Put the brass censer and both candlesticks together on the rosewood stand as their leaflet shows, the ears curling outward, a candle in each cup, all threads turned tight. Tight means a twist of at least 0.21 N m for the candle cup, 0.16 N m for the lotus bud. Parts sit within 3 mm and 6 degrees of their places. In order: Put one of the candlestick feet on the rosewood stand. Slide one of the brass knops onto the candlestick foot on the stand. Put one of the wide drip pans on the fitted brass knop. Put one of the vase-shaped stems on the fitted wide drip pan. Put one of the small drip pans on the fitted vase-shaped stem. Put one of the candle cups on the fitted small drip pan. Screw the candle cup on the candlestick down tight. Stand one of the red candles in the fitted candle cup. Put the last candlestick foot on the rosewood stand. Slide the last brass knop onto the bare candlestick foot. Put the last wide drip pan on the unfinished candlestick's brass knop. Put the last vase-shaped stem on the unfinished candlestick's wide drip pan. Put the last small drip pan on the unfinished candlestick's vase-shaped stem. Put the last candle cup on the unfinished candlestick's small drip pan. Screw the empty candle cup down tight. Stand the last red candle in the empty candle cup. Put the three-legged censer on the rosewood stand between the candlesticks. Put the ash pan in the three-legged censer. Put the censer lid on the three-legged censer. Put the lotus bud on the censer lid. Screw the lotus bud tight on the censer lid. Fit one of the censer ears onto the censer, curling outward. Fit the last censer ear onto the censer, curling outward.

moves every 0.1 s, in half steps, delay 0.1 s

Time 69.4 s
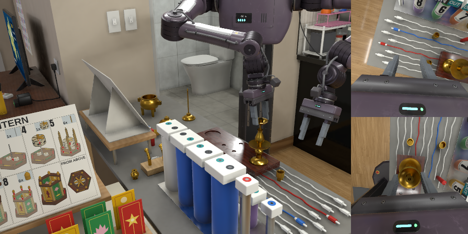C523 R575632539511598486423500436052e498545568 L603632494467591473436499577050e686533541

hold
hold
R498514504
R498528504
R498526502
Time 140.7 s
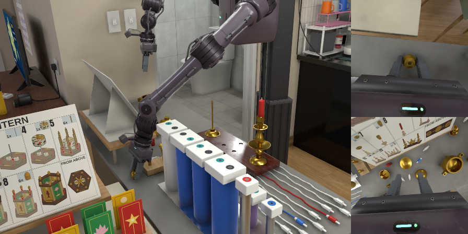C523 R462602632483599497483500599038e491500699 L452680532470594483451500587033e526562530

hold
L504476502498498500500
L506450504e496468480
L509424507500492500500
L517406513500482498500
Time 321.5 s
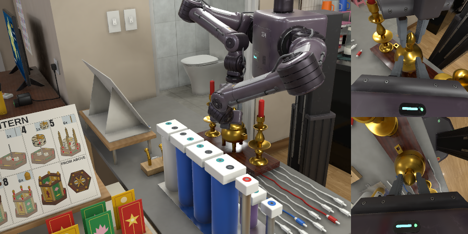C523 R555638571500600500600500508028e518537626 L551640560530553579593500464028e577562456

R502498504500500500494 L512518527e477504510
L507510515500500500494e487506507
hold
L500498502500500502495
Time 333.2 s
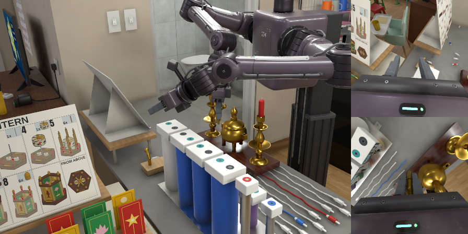C523 R540633554499600500529500596012e520536620 L480599503431553549558499581044e602557451

R595500504500576498500e507506465
R573502504500562498500e506508471
R548508504500546498500e510496475
R526522502500538498500e507500481
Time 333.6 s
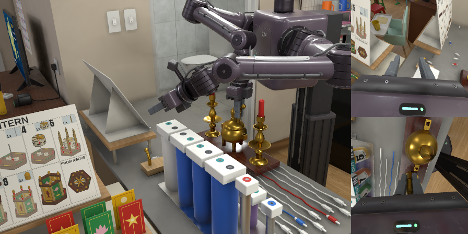C523 R558633554500600500572500569012e522537613 L480599503431553550558500581044e602558451

R512534503498534500500
R506540502498524500500
R502538502500512500500
R502522502500506500500
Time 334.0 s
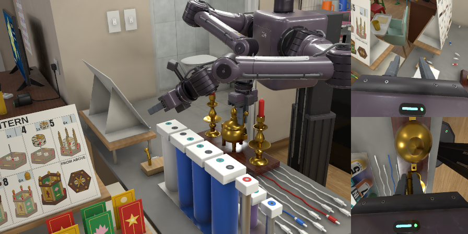C523 R561641554500600500586500552012e522539609 L480599503431553549558499581044e602558451

hold
hold
R500498504
hold
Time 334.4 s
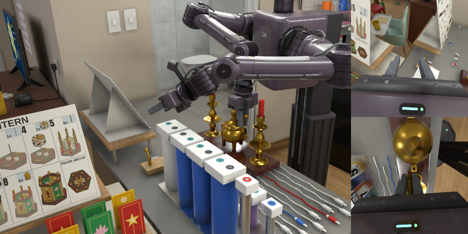C523 R561643554500600500586500550012e522541608 L480599503431553549558500581044e602558451

R506504505500498500500
R513508511
R515508513498498500500
R513508513
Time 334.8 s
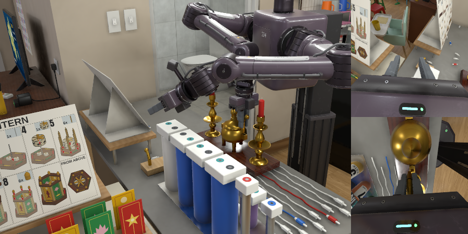C523 R562644556500600500586500551012e522542608 L480599502431553549558499581044e602558451

R509510509
R504510504
R502510502
R500510502
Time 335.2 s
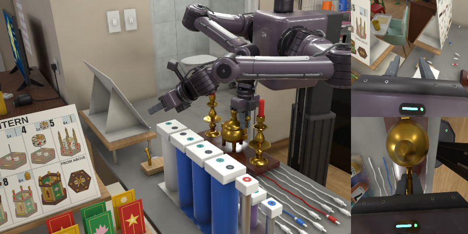C523 R563647557500600499586500552012e521543608 L480599503431553549558500581044e602558451

hold
hold
hold
R500506504
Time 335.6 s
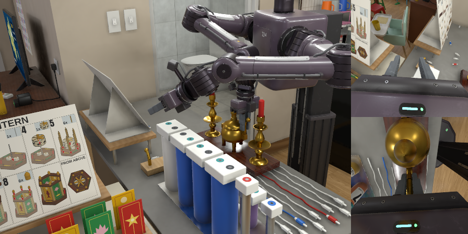C523 R563648557501600499586500551012e521544608 L480599502431553549558499581044e602558451

R500514504
R500514504
R500510504
R500506504
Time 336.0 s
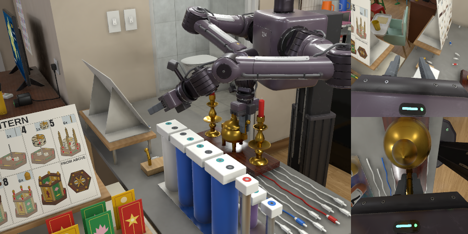C523 R563650557501600499586500551012e521546607 L480599502431553549558499581044e602558451

hold
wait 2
R500500504500500500518
hold
hold
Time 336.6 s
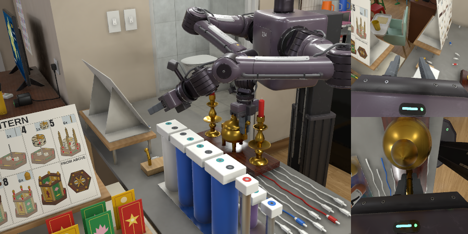C523 R563651557501600499586500551012e521546607 L480599503431553549558500581044e602558451

hold
hold
hold
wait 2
R502478502 L497496512498488496492
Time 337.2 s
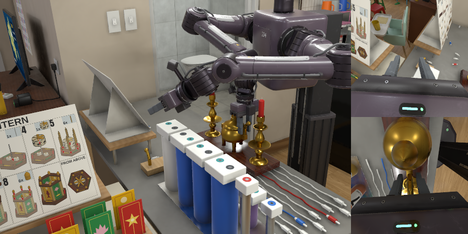C523 R563651557501600499586500551030e521546607 L480599503431553549558500581044e602558451

R502454502 L490494523493474493500
R502430504e506456520 L483490537491458487500
R500414506500498500500 L480488546492446481500
R493416511502494502500 L480492546492440479500
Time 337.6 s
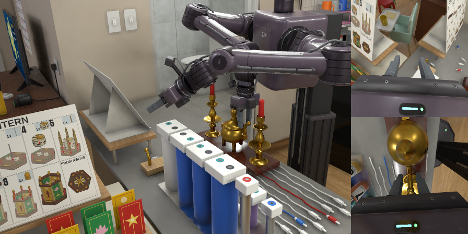C523 R563642557501600499586500551030e521541610 L478599507427559534542499591044e597554451

R485428515502490502500 L481498544494438478500
R474442526504482502500e515440541 L483506541496436478500
R461454539506472504500e520434549 L487512539498436478500
R446460552509462507500e515448559 L491522537502438478500e387442611
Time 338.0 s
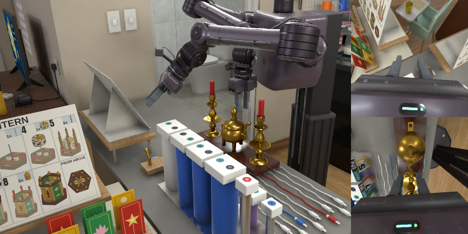C523 R560626560499600501581500559030e523529618 L473598516430572499497499600036e571541462

R435464561509456507500e512462569 L495532535504438478500e407442622
R427472566509454509500e512468575 L499538532506436479500e424450629
R423482570507452511500e514476575 L498544530511436481500e440468623
R421490571507450511500 L500552526513438483500e449486614
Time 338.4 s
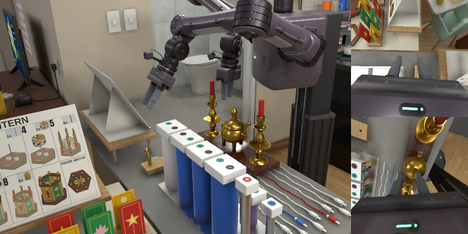C523 R545618572493600505559500581030e526520633 L471605523450582473452500588036e551529488

R419494571507450511500 L502558524515438483500e456504606
R421498569505452514500 L500560526517438487500e459526590
R421498567503452514500 L500558528519438488500e461548569
R421498569503450514500 L500560528521438490500e467554559
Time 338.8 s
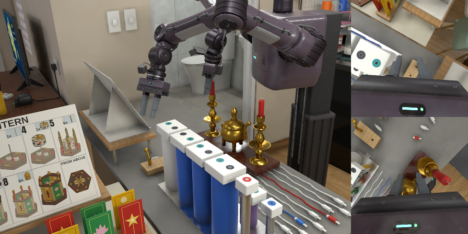C523 R527617588482598504525500597030e530517651 L470618529476591465417500555036e541529510

R421498567501450514500 L500562528521440492500e470560551
R423498564499452514500e526544604 L498560530522440496500
R423498564499452514500 L498560530522440498500
R423498564499450514500 L496560530522440500500
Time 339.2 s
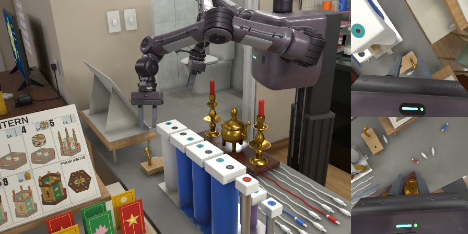C523 R509617602472596496488501599030e536523673 L470632536497597474401500511036e534541520

R423496562497450514500e550570592 L496560530522440502500
R427496560495452512500e547582581 L494564527519444507500
R432498558495456510500e543570561 L496566522517452507500
R447498544497464510500e531544536 L499558512510470505500
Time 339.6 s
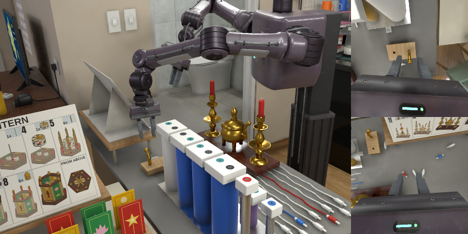C523 R491617616467593482453501588030e546538694 L468646543504599490406500466036e532555522

R466496527499476508500e515526517 L502544502504488504500
R483496511500488504500e502514506 L504522500
L504506498
hold
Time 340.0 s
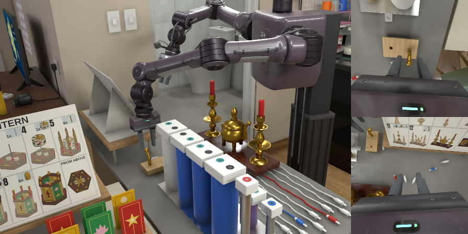C523 R482617624467591473437500577030e551545700 L467656545502600495412500453036e531562521

hold
hold
hold
R504498496 L506498496
R504498494 L505498494
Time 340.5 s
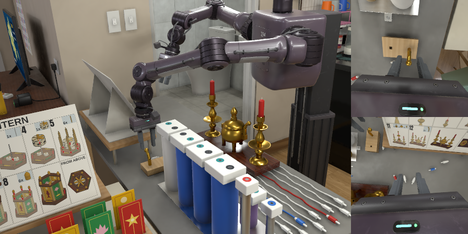C523 R482617624467591474437500577030e551546700 L467656545502600495411500454036e531562521

hold
L506498498
hold
hold
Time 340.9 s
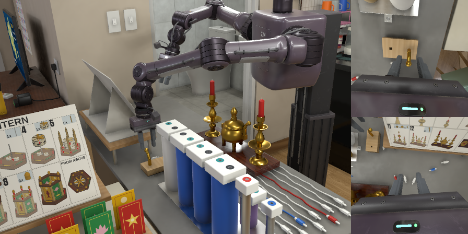C523 R482617623467591474437500577030e551545700 L467656544502600495411500454036e531561520

L504516500502498500500
L504536500
L506558500
L504568500
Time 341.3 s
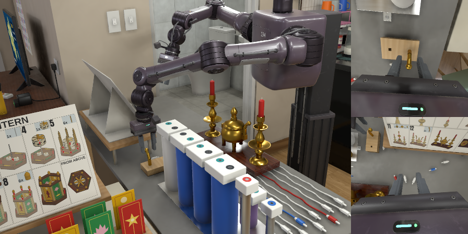C523 R482617623467591474437500577030e551545700 L467661544502600496412500453036e531564521

L504558500500500500500
L504538498500500500464
L504518498
L506508498
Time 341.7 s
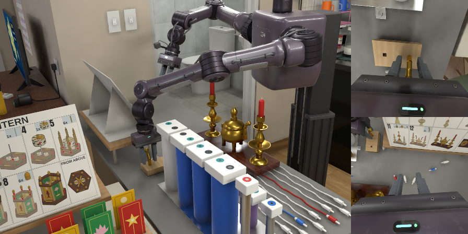C523 R482617623467591474437500577030e551545700 L467673545503600496412501453036e532573527

hold
hold
hold
hold
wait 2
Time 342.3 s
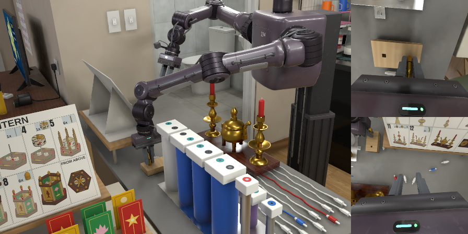C523 R482617623467591474437500577030e551545700 L467673545503600496412501453012e532575528

hold
hold
L508498497
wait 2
L508474497
L508450499
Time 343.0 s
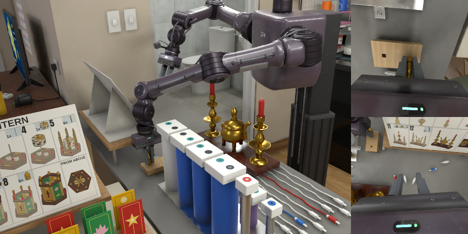C523 R482617623467591474437500577030e551545700 L467673545502600496412500453012e532574527

L508432503
L513428515
L517434531
L524444550500498500500e497464512
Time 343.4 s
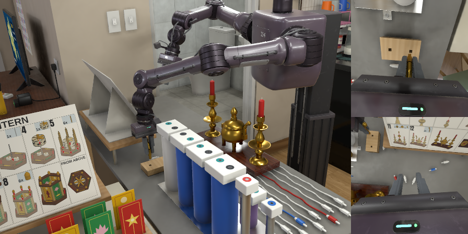C523 R482617623467591474437500577030e551545700 L468661546502600496412500453012e531565521

L530448568
L534448579e501464532
L543450585502500500500e503464532
L553452580502498502500e506454522
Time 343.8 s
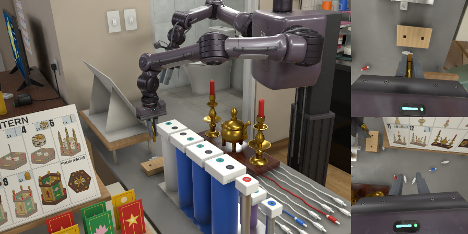C523 R482617623467591474437500577030e551545700 L473649561502600496412500452012e531557524

L572460568e506458504
L587468553502498500500e507460491
L597478536504498500500e508466473
L606488524e505482465
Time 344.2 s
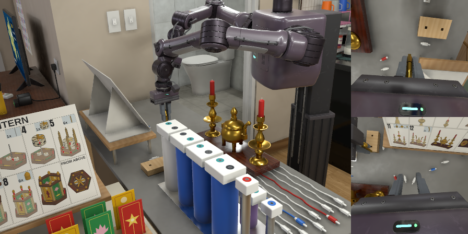C523 R482617623467591474437500577030e551545699 L488640577501600497413499451012e533547524

L609494513e505490463
L609496507502500500500e508480475
L611498505502498500500e508480479
L613500505e503496484
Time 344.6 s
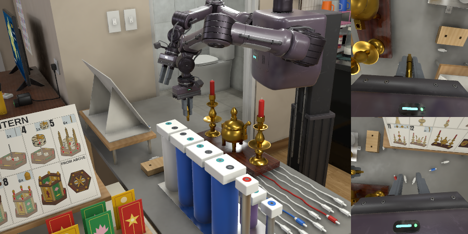C523 R482617623467591474437500577030e551545699 L511639581500600499413500451012e534542517

L611498505e499504490
L603498504502500500500e500504498
L585502503e498504504
L564506503
